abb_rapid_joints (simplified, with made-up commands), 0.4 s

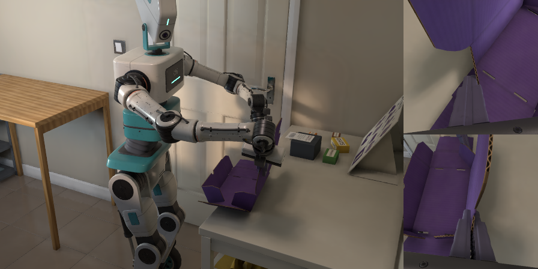R joints 78 41 -62 43 107 -101 -79, 569 -307 1000, -7 60 -80, 99 -7 -15, 3. L joints 65 25 -75 90 68 -59 14, 534 -36 898, 25 -51 -82, -76 -63 16, 0. Torso joints 395. Base. Camera 758 -1633 1694, -27 88 -39, 96 29 0
T_ROB_R: MoveAbsJ [78.2,41.5,-62.5,43.0,106.9,-100.7,-79.1], v10, fine, tool0;
T_ROB_R: g_MoveTo 2.5;
T_ROB_L: MoveAbsJ [64.7,24.5,-75.3,90.4,68.5,-59.1,14.2], v10, fine, tool0;
T_ROB_L: g_MoveTo 0.0;
Set_torso [395.4];
Set_base [0.0,0.0,0.0];

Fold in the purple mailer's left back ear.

T_ROB_R: MoveAbsJ [78.1,41.9,-62.5,44.0,106.6,-100.0,-78.4], v10, fine, tool0;
T_ROB_R: g_MoveTo 0.0;
T_ROB_L: MoveAbsJ [65.1,14.6,-75.4,93.0,53.4,-73.0,56.8], v150, fine, tool0;
Set_base [0.1,0.0,0.0];
